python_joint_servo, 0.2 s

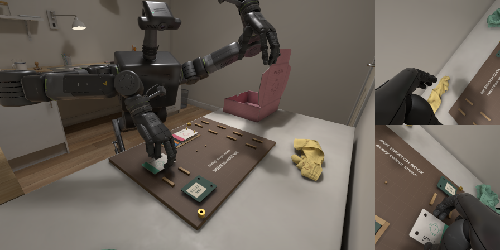R joints 116 46 -90 113 68 -68 50, 573 -127 797, 1 -1 -100, 93 36 0, 51, tips 15 14 124, 24 80 125, 7 80 126, -10 40 66, -22 39 59. L joints 148 45 -85 94 93 -97 50, 542 209 1067, 0 0 -100, -100 0 0, 96, tips 15 12 123, 21 -106 124, 4 -106 125, -13 -107 122, -28 -104 102. Torso joints 93. Camera 1016 -289 1121, -79 44 -42, 47 88 4
right.servo_j([2.023, 0.808, -1.576, 1.971, 1.192, -1.181, 0.879])
right.gripper.move(0.051)
right.move_thumb(0.015, 0.014, 0.124)
right.move_index(0.024, 0.080, 0.125)
right.move_middle(0.007, 0.080, 0.126)
right.move_ring(-0.010, 0.040, 0.066)
right.move_little(-0.022, 0.039, 0.059)
left.servo_j([2.592, 0.777, -1.481, 1.635, 1.616, -1.694, 0.864])
left.gripper.move(0.096)
left.move_thumb(0.015, 0.012, 0.123)
left.move_index(0.021, -0.106, 0.124)
left.move_middle(0.004, -0.106, 0.125)
left.move_ring(-0.013, -0.107, 0.122)
left.move_little(-0.028, -0.104, 0.102)
torso.move(0.093)

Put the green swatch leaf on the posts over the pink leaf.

right.servo_j([2.014, 0.809, -1.580, 1.972, 1.182, -1.175, 0.880])
right.move_little(-0.021, 0.039, 0.059)
